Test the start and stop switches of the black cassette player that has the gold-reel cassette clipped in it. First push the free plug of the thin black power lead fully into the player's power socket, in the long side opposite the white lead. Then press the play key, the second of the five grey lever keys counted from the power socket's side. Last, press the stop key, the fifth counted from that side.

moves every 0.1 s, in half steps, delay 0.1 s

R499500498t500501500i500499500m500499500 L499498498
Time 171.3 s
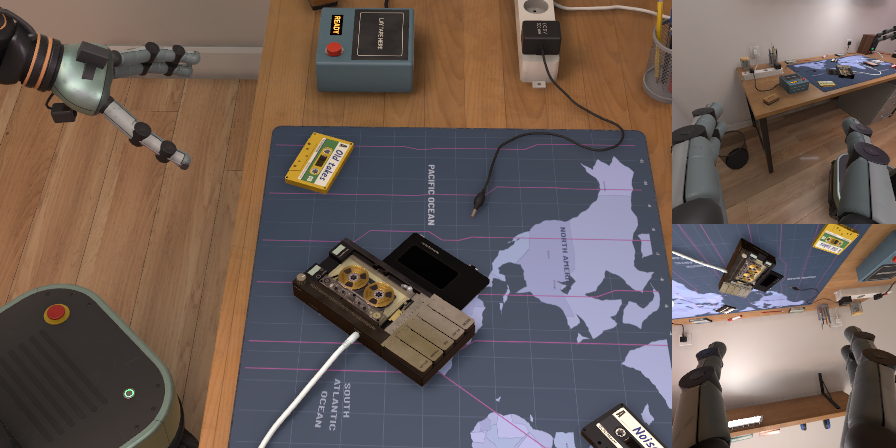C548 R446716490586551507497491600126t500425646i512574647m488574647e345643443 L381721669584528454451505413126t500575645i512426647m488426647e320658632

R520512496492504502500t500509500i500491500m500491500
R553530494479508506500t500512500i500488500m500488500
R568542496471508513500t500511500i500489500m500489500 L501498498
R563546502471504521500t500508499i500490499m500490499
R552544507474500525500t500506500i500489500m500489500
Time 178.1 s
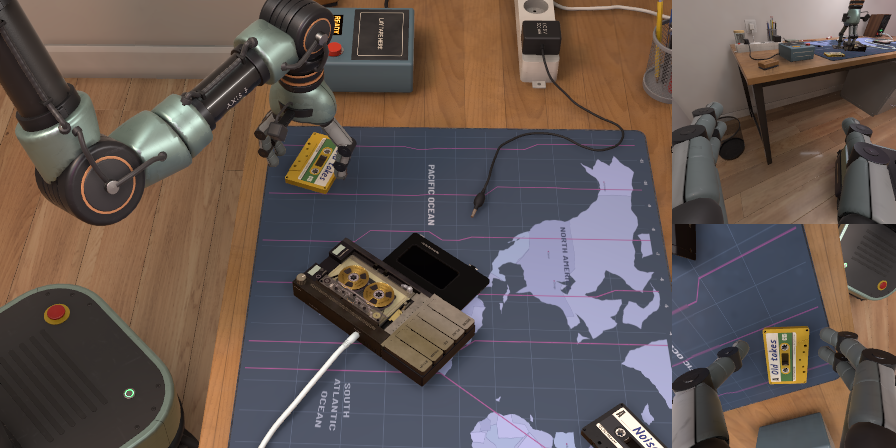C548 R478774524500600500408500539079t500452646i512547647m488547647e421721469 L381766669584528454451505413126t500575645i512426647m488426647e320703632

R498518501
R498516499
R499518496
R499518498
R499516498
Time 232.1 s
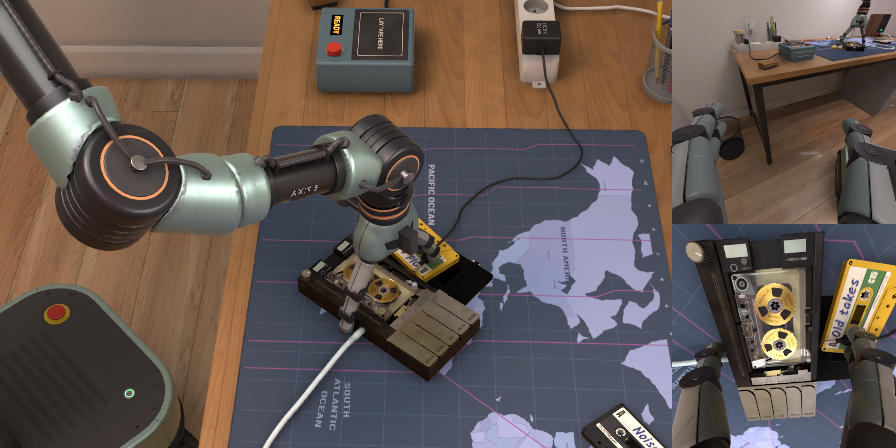C548 R504777471502600502569498572126t500424645i512576646m488576646e440688432 L381765669584528454451505413126t500575645i512426647m488426647e320703632

R498502499497500503500m500498500
hold
hold
Rm500498501
Ri500498501
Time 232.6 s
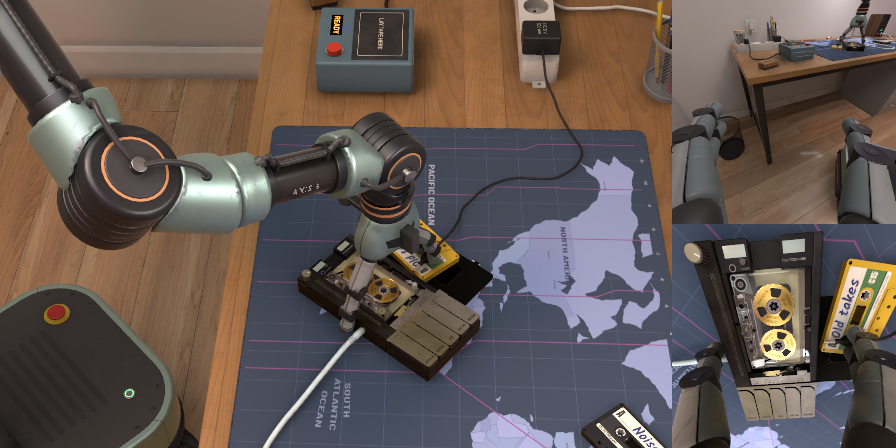C548 R504777471501600501569499572126t500424645i512576646m488576645e440689433 L381765669584528454451505413126t500575645i512426647m488426647e321703632

Rt500504500i500495501m500497501
Rm500496501
Ri500496501m500496501
Rt500501501
Rt500505502i500495502m500495502
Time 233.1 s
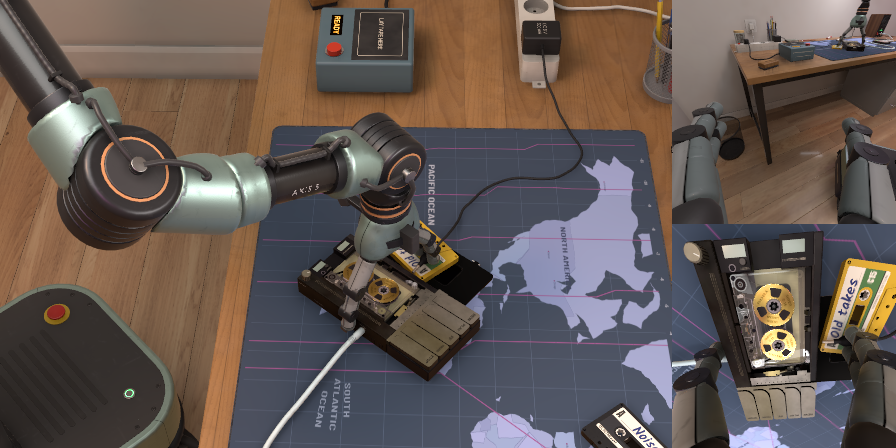C548 R504777471501600501569499572126t500426645i512574646m488574646e440689432 L381765669584528454451505413126t500575645i512426647m488426647e321703632

Rt500509503i500492503m500492503
Rt500509503i500492503m500492503
Rt500509503i500492503m500492503
Ri500493502
hold
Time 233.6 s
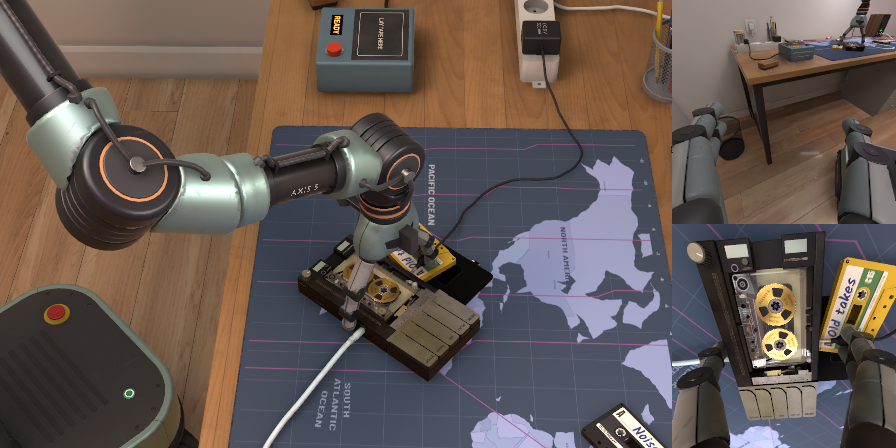C548 R504776471501600501569499572123t500429646i512570648m488570648e440689432 L381765669584528454451505413126t500575645i512426647m488426647e321703632

R500502500t500507502
Rm500496501
hold
Rt500494498i500508498m500507498
Rt500491496i500511496m500510496
R501502502t500491496i500511496m500511496
R502502501t500496498i500508497
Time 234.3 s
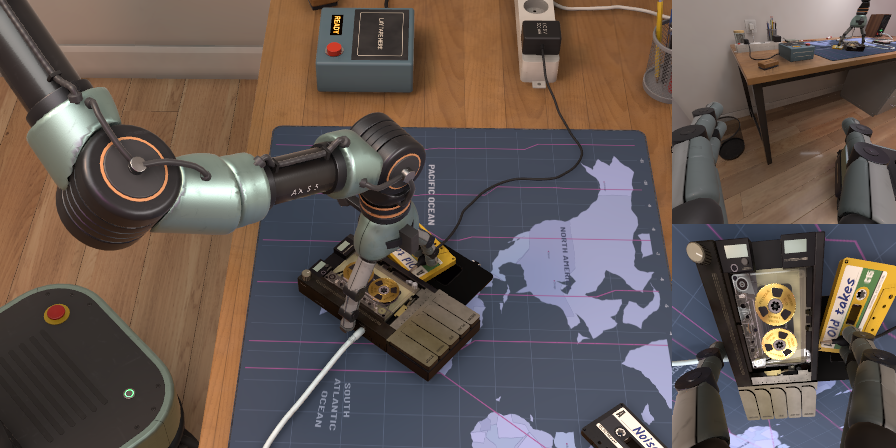C548 R504777471501600501569499572126t500423644i512576645m488576645e440690433 L381765669584528454451505413126t500575645i512426647m488426647e321703632

R502500501t500500501m500504498
R501498502t500501501i500501499
R501498502i500499500
Rt500501500m500499500
Ri500498501m500498501
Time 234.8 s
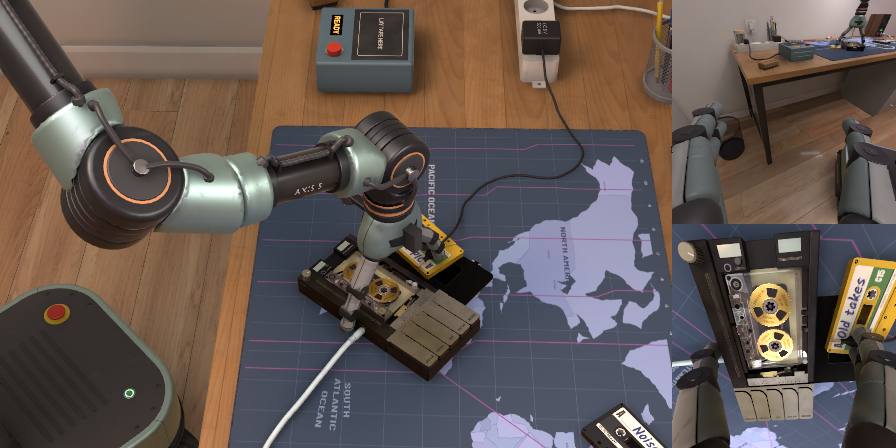C548 R505777472500600500569500572126t500421644i512581643m488581643e440691434 L381765669584528454451505413126t500575645i512426647m488426647e320703632

R498490501i500498501m500498501
R498480501i500497501m500497501
R499474498i500497501m500497501
R498476499m500498501
R498474499m500499501
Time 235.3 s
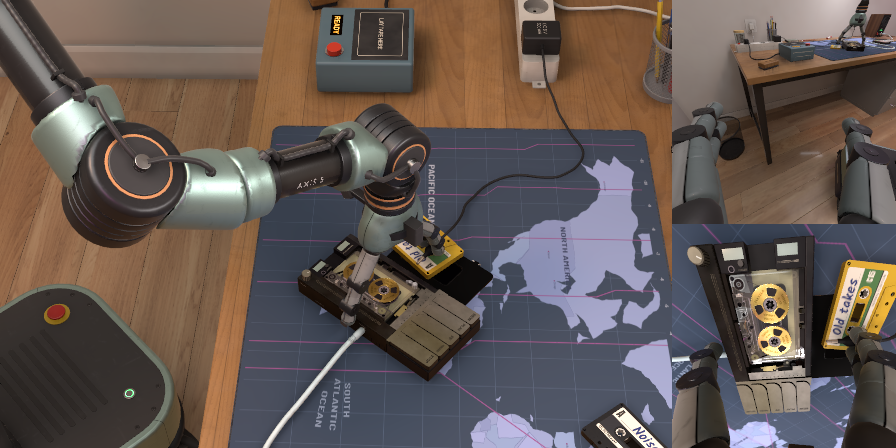C548 R505773472500600500569500572126t500422644i512577645m488577644e442687432 L381765669584528454451505413126t500575645i512426647m488426647e320703632

R498474499m500499501
R498476499
R498478501
R498486499
R498494499m500501500
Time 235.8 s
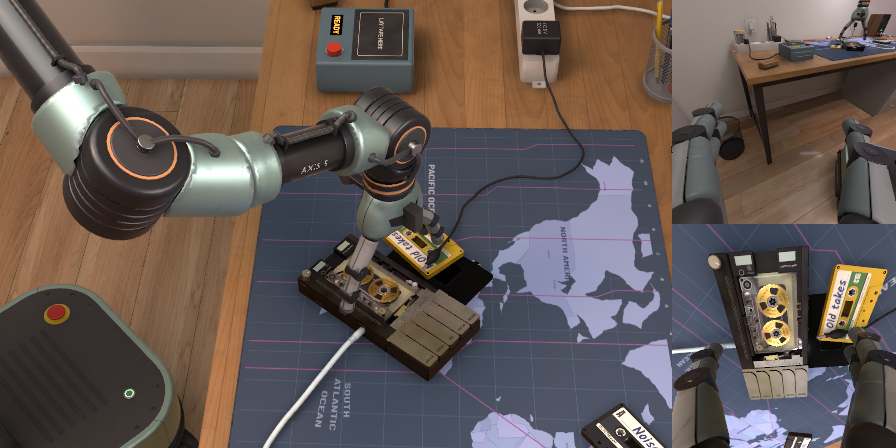C548 R505767472501600500569500572126t500422644i512577645m488576645e444680429 L381765669584528454451505413126t500575645i512426647m488426647e320703632

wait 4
Rm500499500
Rt500501501i500499501m500498501
Rt500502502i500498502m500497501
Rt500503502i500497502
hold
hold
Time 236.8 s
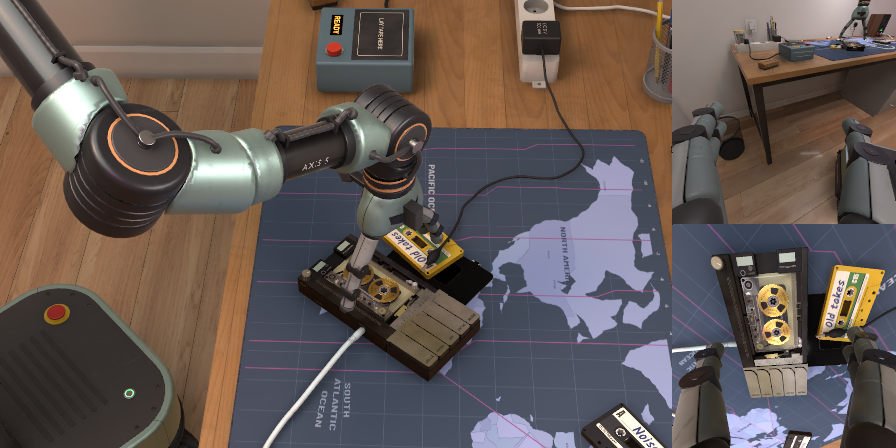C548 R505767472500600500569500572126t500425646i512574647m488574646e444680429 L381765669584528454451505413126t500575645i512426647m488426647e321703632

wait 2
R503496503502514499500t500504500i500496500m500495500
R509496508502528499500t500512500i500488500m500487500
R510498512502532499500m500488500
R510500512502534501500t500509499i500490499m500488500
R511502509502534501500t500507500i500490500m500488500
